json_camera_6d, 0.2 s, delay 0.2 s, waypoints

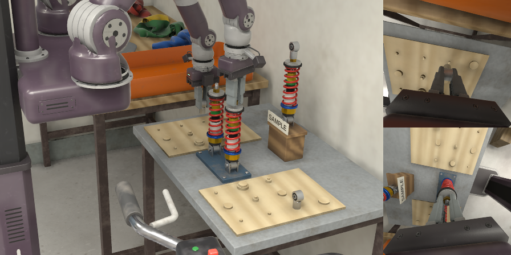R 115 -74 1609, -1 90 43, -70 30 -65, 16. L 36 -78 1969, 0 90 44, 91 -18 37, 18. Base. Camera 840, 1 -90 -43
{"right": {"position": [0.115, -0.074, 1.609], "rotation": [0.713, 0.309, -0.629, -0.701, 0.297, -0.649], "gripper": 0.016}, "left": {"position": [0.036, -0.078, 1.969], "rotation": [-0.410, -0.397, 0.821, 0.912, -0.178, 0.369], "gripper": 0.018}, "base": [0.000, 0.000, 0.000]}

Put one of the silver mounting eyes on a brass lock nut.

{"right": {"position": [0.115, -0.071, 1.610], "rotation": [-0.121, 0.422, -0.899, -0.993, -0.067, 0.102], "gripper": 0.000}, "left": {"position": [0.017, -0.151, 1.913], "rotation": [-0.402, -0.399, 0.824, 0.915, -0.164, 0.368], "gripper": 0.000}, "base": [0.000, 0.000, -0.001]}
